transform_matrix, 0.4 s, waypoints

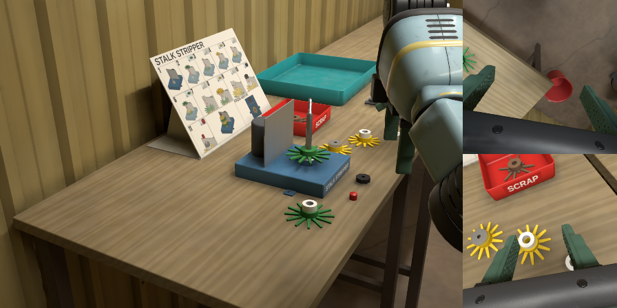R 331 -625 115, 62 -45 -65, -58 -81 1, 56. L 429 57 286, 0 0 -100, 0 100 0, 110. Base. Camera 586 820 629, 11 -90 -42, -99 -12 -2
right matrix: 0.528 -0.582 0.619 0.331 -0.373 -0.813 -0.447 -0.625 0.763 0.005 -0.646 0.115; gripper: 0.056
left matrix: -1.000 0.000 -0.001 0.429 0.000 1.000 -0.001 0.057 0.001 -0.001 -1.000 0.286; gripper: 0.110
base: 0.000 0.000 0.000

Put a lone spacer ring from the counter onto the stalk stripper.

right matrix: 0.522 -0.595 0.611 0.291 -0.377 -0.804 -0.461 -0.651 0.765 0.010 -0.644 0.062
left matrix: -1.000 0.000 0.000 0.428 0.000 1.000 0.000 0.057 0.000 0.000 -1.000 0.287
